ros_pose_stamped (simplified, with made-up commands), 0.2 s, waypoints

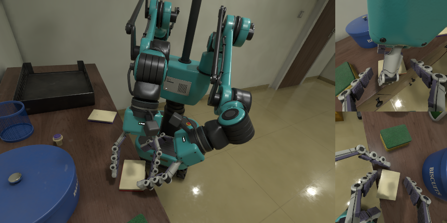R 857 61 49, 41 6 -91, 34 -94 9, 78. L 829 73 48, 27 -74 -62, -94 -34 0, 104. Camera 1098 168 435, -80 -16 -58, -29 95 14
right_pose: {position: {x: 0.8570, y: 0.0607, z: 0.0493}, orientation: {x: 0.961, y: 0.178, z: 0.212, w: 0.007}}
right_gripper: {position: 0.0783}
left_pose: {position: {x: 0.8286, y: 0.0726, z: 0.0476}, orientation: {x: 0.736, y: -0.516, z: 0.360, w: 0.251}}
left_gripper: {position: 0.1039}

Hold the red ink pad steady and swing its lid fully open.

right_pose: {position: {x: 0.8612, y: 0.0610, z: 0.0297}, orientation: {x: 0.961, y: 0.178, z: 0.212, w: 0.007}}
left_pose: {position: {x: 0.8316, y: 0.0735, z: 0.0278}, orientation: {x: 0.736, y: -0.516, z: 0.359, w: 0.251}}
